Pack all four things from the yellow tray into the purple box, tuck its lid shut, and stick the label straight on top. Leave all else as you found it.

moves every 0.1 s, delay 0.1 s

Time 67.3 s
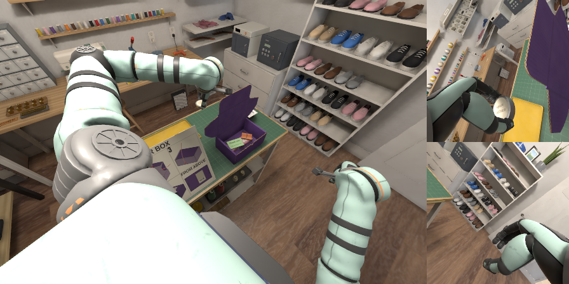C552 R609621306515598514572480566030t512518604i518560605m503560605e567619223 L493597377481598498514500401042t512485604i517429608m503431606e431544341 E541552

L541471480500497500500
L543487484500496500500
L544505489500495500500e549495510
L538523496500496500500e544507507
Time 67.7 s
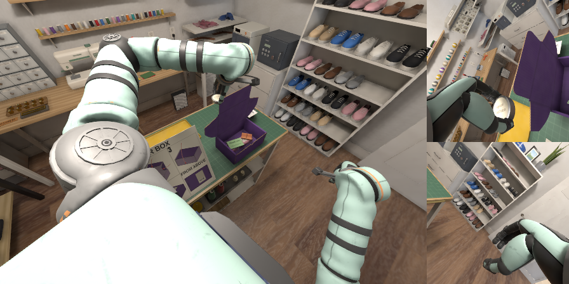C552 R609621306515598514572480566030t512518604i518560605m503560605e567619223 L510587369481598497519501402042t512485604i517429608m503431606e448541348 E541552

L529537503500497500500e533524505
L521544506500497499500e524534502
L516547508500498499500e520538499
L515548509500498499500
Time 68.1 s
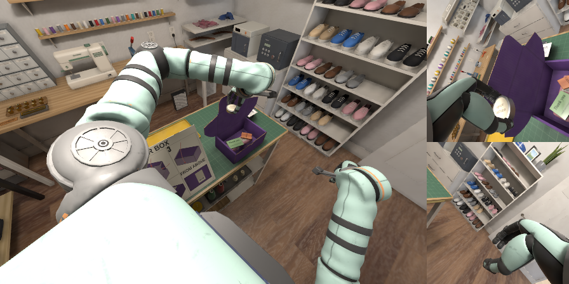C552 R608621306515598514572480566030t512518604i518560605m503560605e566619223 L524601370480598495525500403042t512485604i517428608m503431606e464548350 E541552

L515549508501498499500
L516549508501498499500e521540492
L516548508501498499500e520540489
L514548507e521534488
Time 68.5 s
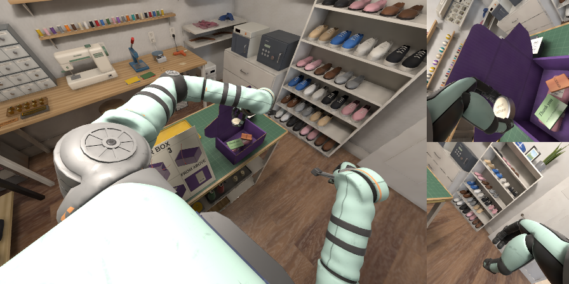C552 R609622306515598514572480566030t512518604i518560605m503560605e566619222 L531624375480598494529500404042t512485604i517428608m503431606e474565347 E541552

L510547506501499499500
L505546503
L502543501
L500541500
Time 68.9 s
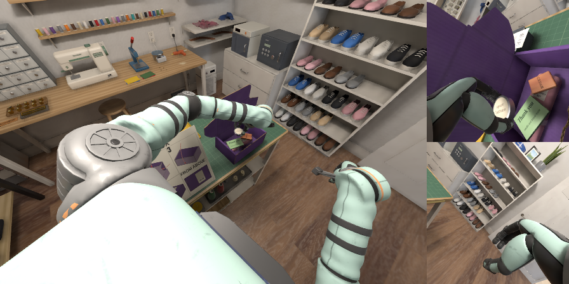C552 R608621306515598514572480566030t512518604i518560605m503560605e566619222 L536645378480598493531500405042t512485604i517428608m503431606e482577341 E541552

L498539499
L498529499
L498519499t500487497i500499499m501513497
L498509499
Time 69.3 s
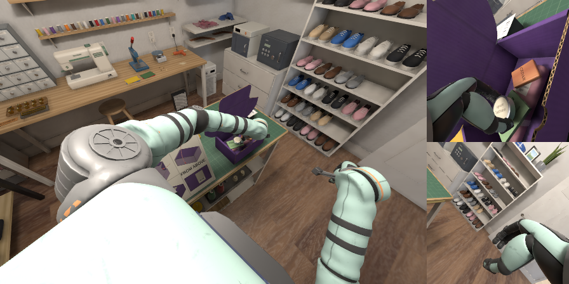C552 R608621306515598514572480566030t512518604i518560605m503560605e566619223 L536661378481598494531500405043t513485604i517428608m503431606e488585336 E541552

hold
hold
R500494500500493498500t500494500i500506500m500506500e515499495 Lt500493499i500499500m500506499
R501489502499485497500t500489500i500512500m500511500e530497490 Lt500500501m499500500
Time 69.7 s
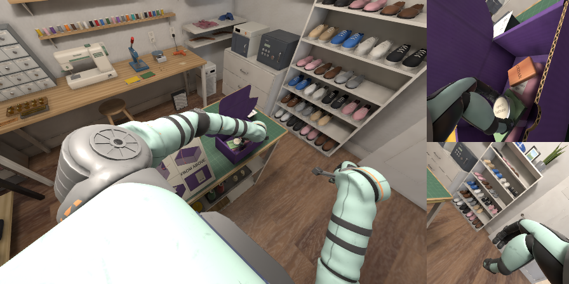C552 R609621306515598514572480566030t512518604i518560605m503560605e566619223 L536663378481598495530501405042t513485604i517429608m504432606e489586335 E541552

R502488502499482496500t500484500i500516500m500516500e536494489 L500499499t500501500m500499500
R502488502499482496500t500486500i500514500m500513500e537491488 L500496499t500501500i500498500m500498500
R501488502499482497500i500508500e537489489 L499479499t500502500m501498500
R500487501500482497500m500504500e531488491 L499460499t500503500i500498500m500497500
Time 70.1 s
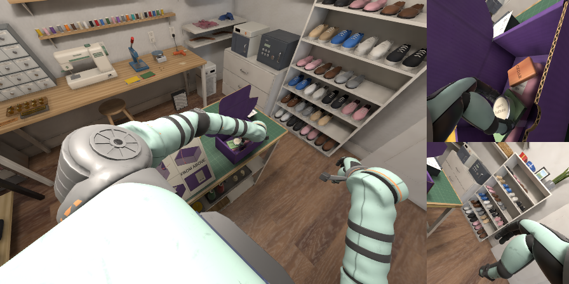C552 R609617308517597516552477582058t512504605i518575606m503575605e580617218 L536663378481598494530500405046t513487605i517428608m503430606e488586335 E541552

R500487501500482497500 L500451497500504500500t500511500i500493499m500492500
R500487502499482496500 L502450496500509501500t500512500i500489498e486474516
R500487502499482496500 L504459494500513501500i500488497
R501488502499483497500 L506469493500516501500i500491498
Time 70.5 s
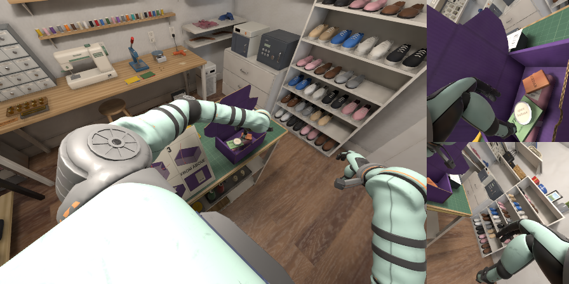C552 R609612309518596519527476593066t512500604i518578606m503579605e592612215 L537645377481598496524501403060t513495605i517422607m504423606e481577342 E541552

R502488502500483497500 L506476493500518502500
R502488502500482497500 L506480493500518502500
R501488502499482496500 L506483492500518501500i501500500
R500488502499483496500 L506485492501518501500i500502501
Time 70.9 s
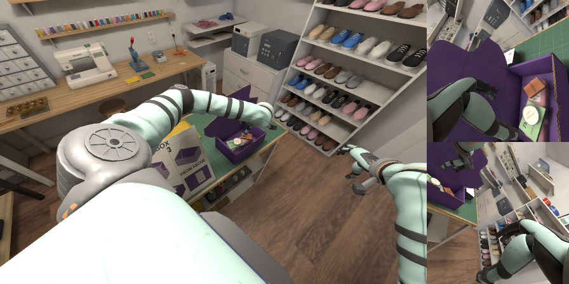C552 R610607310518596523500477597066t512500604i518578606m503579605e600607214 L540634375479598502498501400070t513500605i517413605m504422606e476571345 E541552

R500488501499483497500 L505485493501518501500i500504501
R501488501499483497500 L505485493500518501500i500504500
R501487502500483496500 L506485492500518501500i500504500
R501488502499482496500 L506485492500518500500i500499499
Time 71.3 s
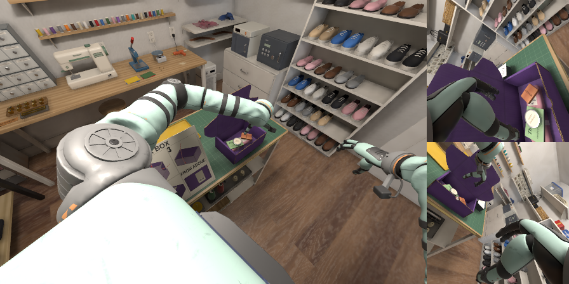C552 R611603312517595526473479594066t512500604i518578606m503579605e606600215 L542628372479597509470502405067t513500605i517419607m504422606e471568347 E541552

R501488502499482497500 L506486493500518500500i500501498
R501488502499483497500 L505486494500518501500
R501488502499483496500 L505485493501518501500
R501488502499483496500e504486513 L504486493501518500500
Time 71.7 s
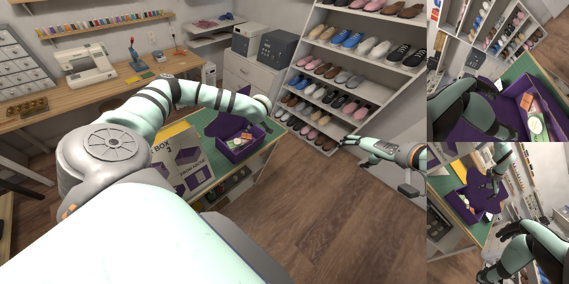C552 R611598313515595529447483583066t512500604i518578606m503579605e611593218 L545622370481597515445502417065t513500605i517423606m504422606e467564348 E541552

R501488502499483496500 L504486494500518500500
R500487502499483496500 L504486494500518501500
R501488502499483496500 L504487494500518501500
R501488502499483496500 L504486494501518500500
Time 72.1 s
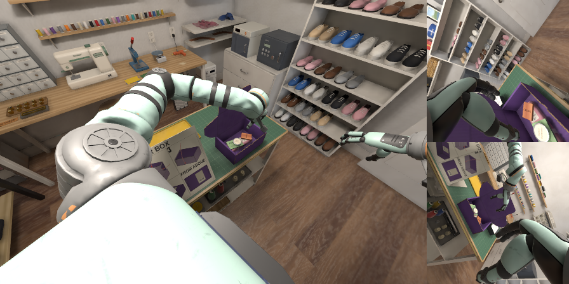C552 R611593315513594531426488566066t512500604i518578606m503579605e613587224 L548617367485597521424502435066t513500605i517422605m504422606e463561349 E541552

R501488502499483496500 L504486495501518500500
R501488502499483496500 L503486495500518500500
R501488502499483496500 L502486495500518500500
R501488502499482496500 L503487495501519500500
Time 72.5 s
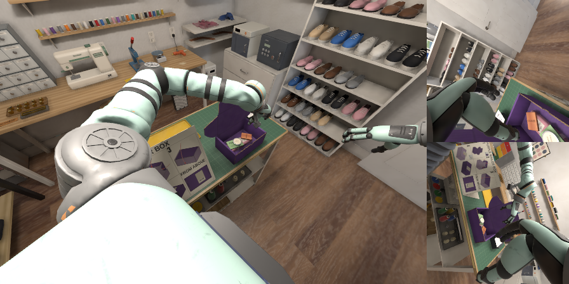C552 R612589316510594533411493545066t512500604i518578606m503579605e615578230 L550611365491596525409502459066t513500605i517422605m504422606e459557349 E541552

R501487502499483496500 L503487496501518500500
R500488501499484496500 L502487496501518500500
R500492500500490498500 L502487496501518500500
L502487497501518500500
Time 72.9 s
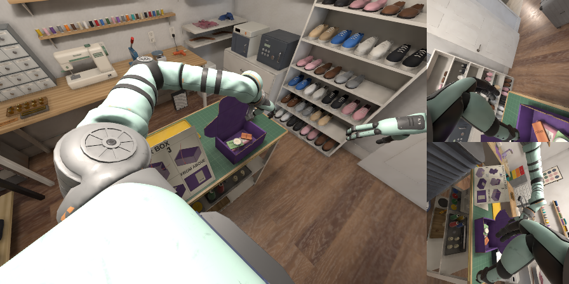C552 R613584317506594534402499519066t512500604i518578606m503579605e614569237 L551606364498596528401502487066t513500605i517422605m504422606e456553349 E541552

L502487497501518500500
L502487496501519500500
L502487497501519500500
L501488498501518500500
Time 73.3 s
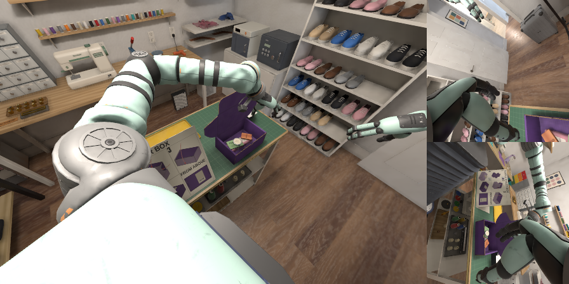C552 R613583318505594534401500517066t512500604i518578606m503579605e614568237 L553601363506595529401502515066t513500605i517422605m504422606e455550349 E541552

L501488498501518500500
L501488498501518500500
L500488498501518500500
L500488498501518500500
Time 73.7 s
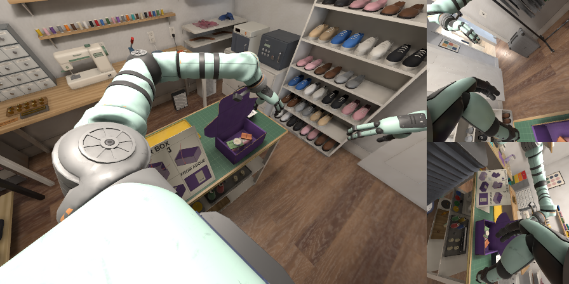C552 R613583318506594534401500517066t512500604i518578606m503579605e614568237 L554596363514595527409502541066t513500605i517422605m504422606e456550349 E541552

L501488498501519500500
L501488498501519500500
L501489499501518500500
L501488499501518499500
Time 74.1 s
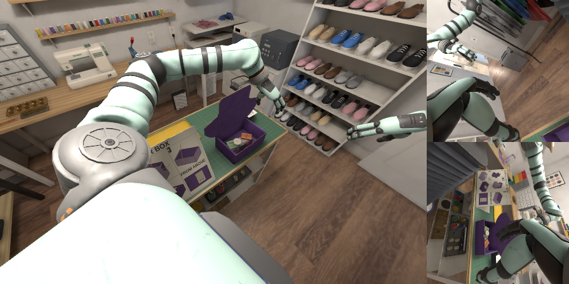C552 R613583318506594534401500517066t512500604i518578606m503579605e614568237 L554591362522595523425501566066t513500605i517422605m504422606e459551349 E541552

L501488498501518499500
L501488498501518500500
L501488499502518500500
L501489499502516500500
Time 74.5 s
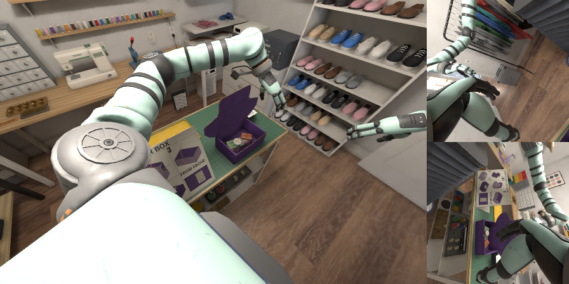C552 R613583318506594534401500517066t512500604i518578606m503579605e614568237 L555587362529594517446501584066t513500605i517422605m504422606e465552349 E541552

L501493498501510500500
L500496498
hold
hold
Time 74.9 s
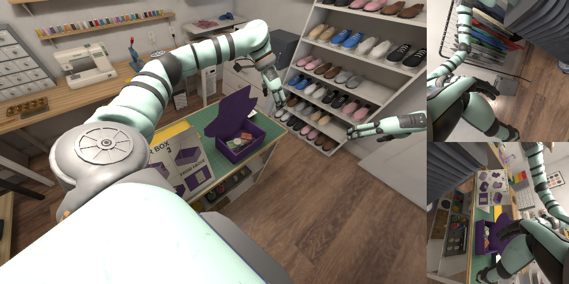C552 R613583318506594534401500517066t512500604i518578606m503579605e614568237 L555584362532594514460500592066t513500605i517422605m504422606e469551349 E541552

hold
hold
R499499498
L499500498
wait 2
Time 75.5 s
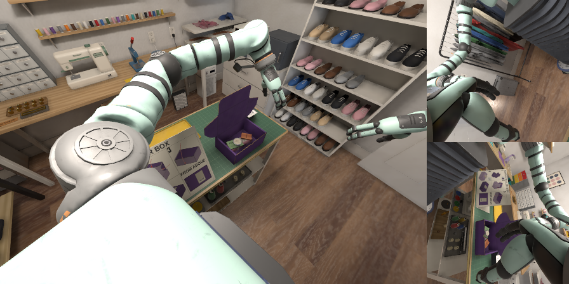C552 R612584317506594534401500517066t512500604i518578606m503579605e614569237 L555584362532594514460500592066t513500605i517422605m504422606e469551349 E541552

hold
B500499502
B502495507
L500498498 B505490514
R502499498500500500500 B507485522
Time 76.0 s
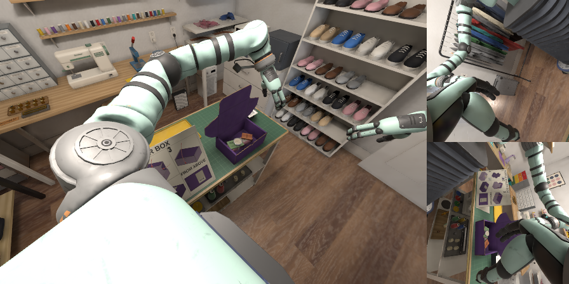C552 R613583317506594534401500517066t512500604i518578606m503579605e615569237 L555584362532594514460500592066t513500605i517422605m504422606e470551349 E541552

L504499497500500501500 B510480529
B513475536
L502498498 B515471543
B517466550
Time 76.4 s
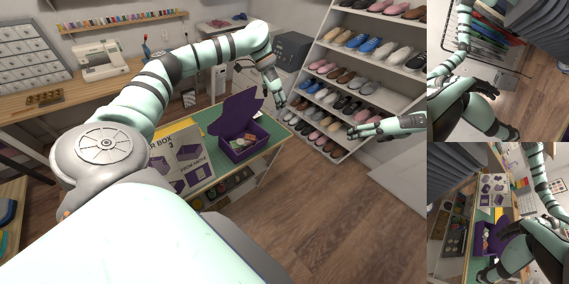C552 R613583317506594534401500517066t512500604i518578606m503579605e615568237 L556584362531594514460500592066t513500605i517422605m504422606e471551349 E541552

B519462556
B521459561
B524456566
B525453570
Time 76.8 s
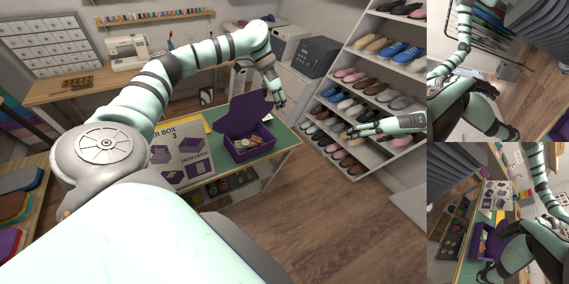C552 R613583318506594534401500517066t512500604i518578606m503579605e615568238 L556584362531594514460500592066t513500605i517422605m504422606e470551350 E541552

B527450574
B528449577
B529447580
B529446581
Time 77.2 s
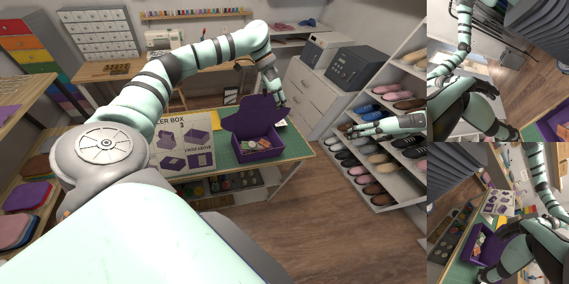C552 R613583318506594534401500517066t512500604i518578606m503579605e614568238 L556584362531594514460500592066t513500605i517422605m504422606e470551350 E541552

B530445582
B530446582
B530446581
R499499500 B529447580
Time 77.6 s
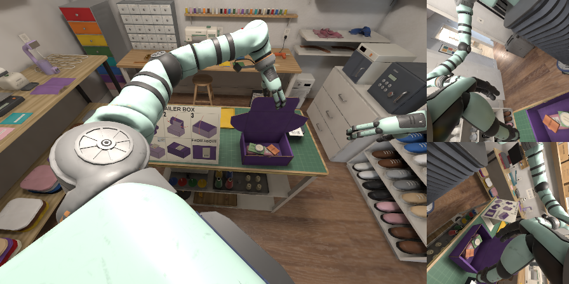C552 R613583318506594534401500517066t512500604i518578606m503579605e614568238 L555584362531594514460500592066t513500605i517422605m504422606e469551350 E541552

B528448578
B527449576
B526452572
B525454568
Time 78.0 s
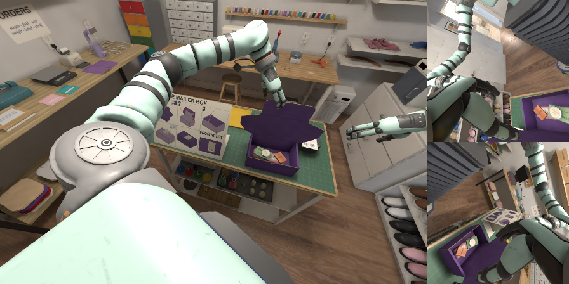C552 R612584318506594534401500517066t512500604i518578606m503579605e614568238 L555584362531594514460500592066t513500605i517422605m504422606e469551350 E541552

B523457563
B520461559
B518465553
B516469546
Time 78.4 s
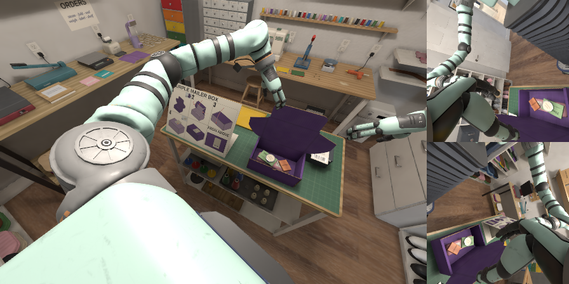C552 R612584318505594534401500517066t512500604i518578606m503579605e613568238 L555584362531594514460500592066t513500605i517422605m504422606e468551350 E541552

B514473540
B511477533
B509482526
B506487519
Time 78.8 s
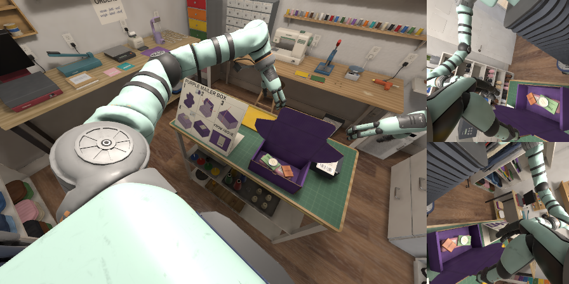C552 R612584317506594534401500517066t512500604i518578606m503579605e613568237 L555584362531594514460500592066t513500605i517422605m504422606e468551349 E541552

B503493511
hold
hold
hold
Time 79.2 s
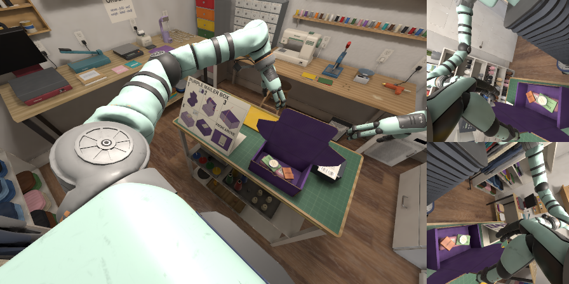C552 R612584317506594534401500517066t512500604i518578606m503579605e613569237 L555584362531594514460500592066t513500605i517422605m504422606e468551350 E541552

hold
hold
hold
hold
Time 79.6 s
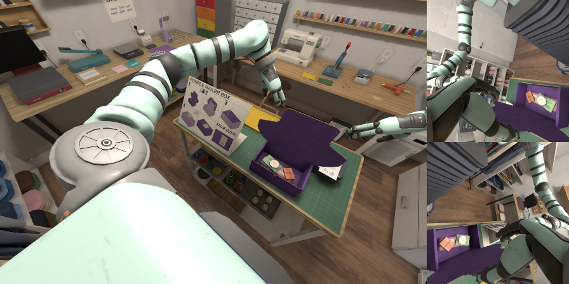C552 R613583317506594534401500517066t512500604i518578606m503579605e615568237 L555584362531594514460500592066t513500605i517422605m504422606e470551349 E541552

hold
hold
hold
R499501499 L499501499e505507500
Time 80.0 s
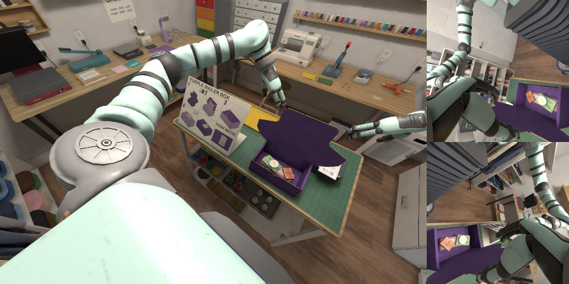C552 R612584317506594534401500517066t512500604i518578606m503579605e614568237 L555584362531594514460500592066t513500605i517422605m504422606e469551349 E541552

R500507499e502504500 L500507499e505518499
R500514498e504510498 L500514498e505527499
R500520498e503517499 L500520498e504532499
R500524499e502520499 L500524499e504533499
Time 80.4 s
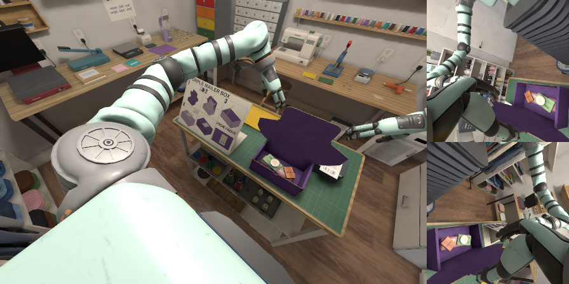C552 R612584317506594534401500517066t512500604i518578606m503579605e615568236 L555585362531594514460500592066t513500605i517422605m504422606e470554349 E541552

R500521499e502518500 L500521499e504528500
R500517498e502517501 L500517499e504523501
R499516498e502517501 L499516498e503523501
R499516498e503516501 L499516498e503522501
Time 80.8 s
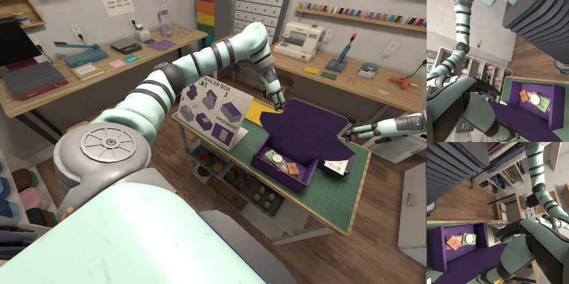C552 R612586317506594534401500517066t512500604i518578606m503579605e615568234 L555586361531594514460500592066t513500605i517422605m504422606e470558348 E541552

R499514499e503515502 L500514499e504520501
R500514499e503516502 L500514499e504521502
R500517499e503519501 L499518499e503524502
R499519498e504520501 L499519499e503525502
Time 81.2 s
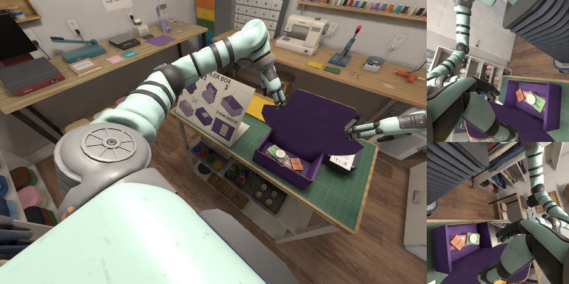C553 R611585315506594534401500517066t512500604i518578606m503579605e616567233 L554586360531594514460500592066t513500605i517422605m504422606e469560348 E541552

R499517498e505518500 L500516498e503523502
R500513498e505515501 L499512498e503521503
R499506498e505510502 L499506498e503515503
Re503502501 Le503507501
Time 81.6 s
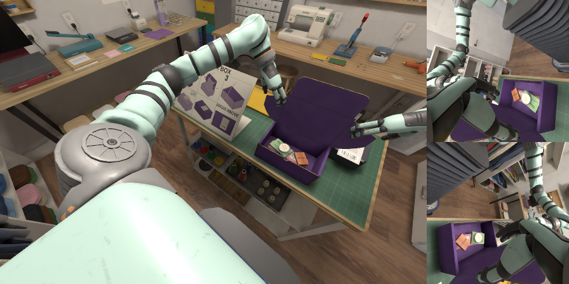C554 R609584313506594534401500517066t512500604i518578606m503579605e617566230 L552584358531594514460500592066t513500605i517422605m504422606e467561347 E541552

hold
hold
R499500498
hold
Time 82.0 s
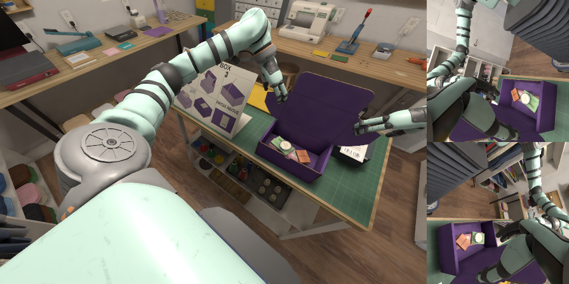C554 R608582313506594534401500517066t512500604i518578606m503579605e617564230 L551582357531594514460500592066t513500605i517422605m504422606e467560347 E541552

L500499499 E494498
E472492
E439483
E408474
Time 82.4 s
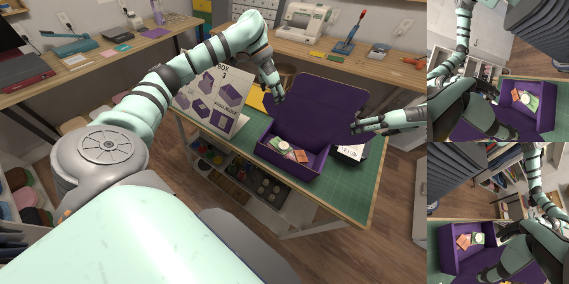C554 R605582316505594534401500514066t512500604i518578606m503579605e617565233 L547583359531594515457500590066t513500605i517422605m504422606e463560345 E539551

E390468
E390468
E408474
E441484
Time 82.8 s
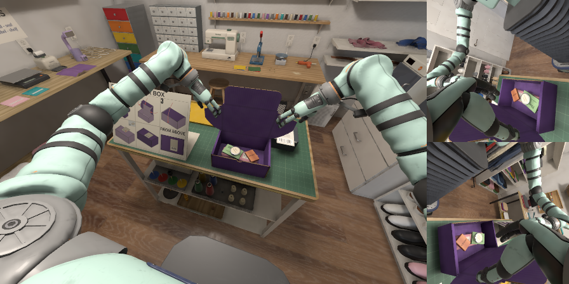C547 R560585349490594533404500471066t512500604i518578606m503579605e605567279 L489585363522594526423500564066t513500605i517422605m504422606e418563316 E515544

hold
hold
hold
hold
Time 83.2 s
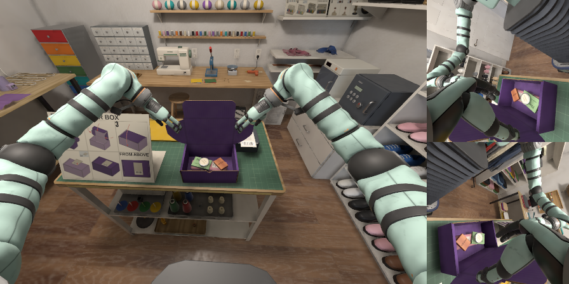C544 R534586357484594530412500453066t512500604i518578606m503579605e592568297 L462586357516594530412500547066t513500605i517422605m504422606e402564296 E503541

hold
hold
R500499516 L500499516
R500500533 L501499532
R499504537 L502504535500499500500
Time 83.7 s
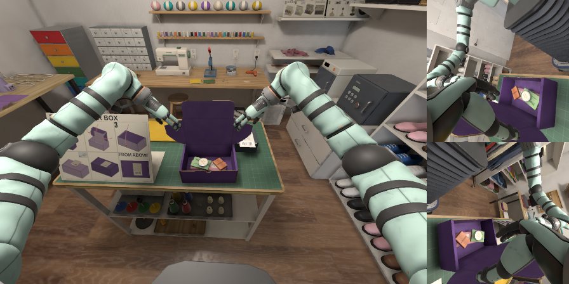C544 R534586363483594530412499452066t512500604i518578606m503579605e589567300 L461586362516594530412500547066t513500605i517422605m504421606e404564298 E503541

R498510531 L503510531
R497516519501501499500 L504516520501498501500
R496520509501502499500 L505520509
R496520503501505499500 L505520504501495500500
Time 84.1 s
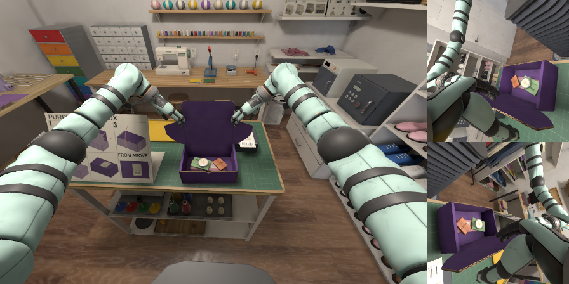C544 R532592374483594529412499452066t512500604i518578606m503579605e574559304 L462592373516594529411501545066t513500605i517422605m504421606e417562304 E503541

R496517501501508499500 L505518502501492500500
R497511499500512499500 L504511499500487501500
R498504495500517500500 L504503495500483501500
R498499492500518500500 L503499493499482500500
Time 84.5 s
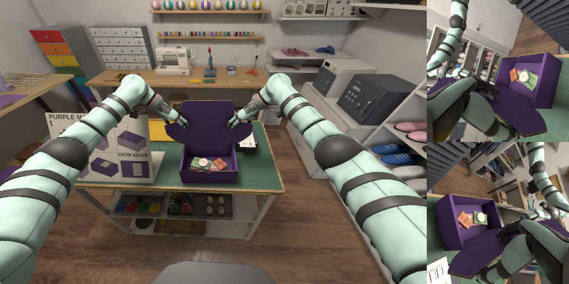C544 R531599375489594531406500466066t512500604i518578606m504579605e574564303 L464599375510594532405500531066t512500605i517422605m504421606e416567303 E503541

R498498491499518500500 L503498492499482500500
R497499492498519501500t501501500 L503498492499482500500
R497499493498519501500t502501500 L504499493498482499500t501499500
R496499493498518500500m499500500 L505499493498482499500t502499500
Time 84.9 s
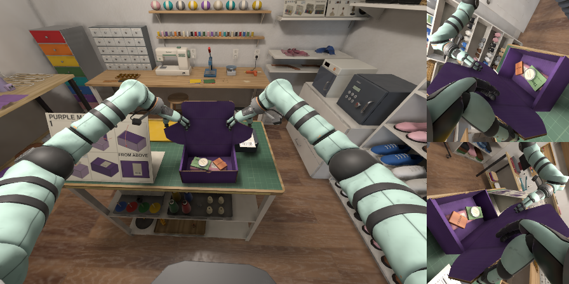C544 R530599373498595531400500494067t511499604i518578606m504579605e584571300 L465599372501595532400500504067t511501604i517422605m504422606e408569299 E503541

R495499493498518500500 L505498493498481500500
R495498493498518501500t503501501 L507498493498481499500t503498500m498499499
R494498494498519501500 L508498494498482499500
R491499493498519501500t504501501m499501500 L510498493497482499500
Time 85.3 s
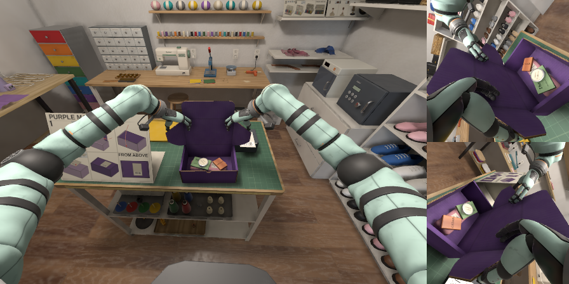C544 R528599370506596527402500522066t511499604i518578606m504577605e589573298 L467599369493596528403500475065t511500604i517422605m504423605e404568296 E503541

R489499492498517501500t504502500m498502500 L511498493497483499500
R486498492497513501500 L514498492498487499500t503499500m499497500
R483499491497507501500m499503500 L518498491497492498500t503499500
R482498490497497502500 L519498490497503498500t503499501
